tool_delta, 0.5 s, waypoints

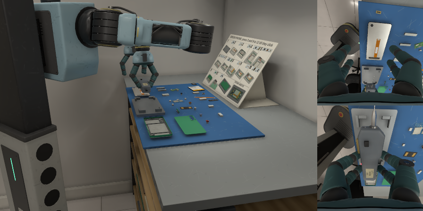R -61 292 1086, 4 98 -17, 98 0 22, 32, tips 19 -23 130, 19 25 131, -19 23 131, -19 -24 131. L -123 290 1314, 4 99 -13, 96 0 26, 80, tips 19 48 131, 19 -48 131, -19 -48 131, -19 49 131. Base. Camera 401, 0 33 94, 100 1 0

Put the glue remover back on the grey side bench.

R495500500500501500485t500518493i500469487m500469486r500532485 L495500499501501500499t500500500i500500500m500501500r500501500 B455441608
